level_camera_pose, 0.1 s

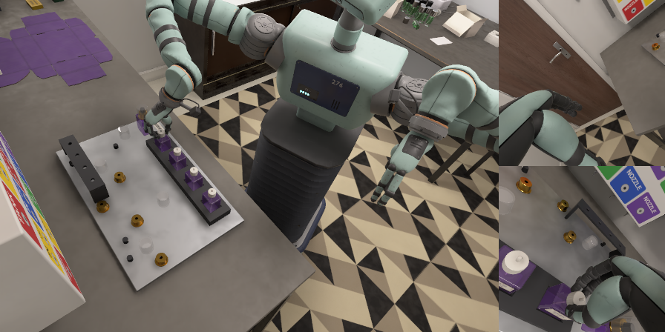R -165 693 659, 9 98 15, -90 14 -41, 14, tips 12 25 104, 20 52 105, 5 52 105. L 338 473 373, 0 100 0, 50 0 87, 81, tips 13 10 103, 18 -89 104, 3 -90 105. Base. Camera 784, 11 77 63, 99 -14 0
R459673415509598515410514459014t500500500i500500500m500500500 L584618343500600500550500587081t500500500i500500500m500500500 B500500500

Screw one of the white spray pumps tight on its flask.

R459673415513598513402514487001t502512496i499494498m500495498
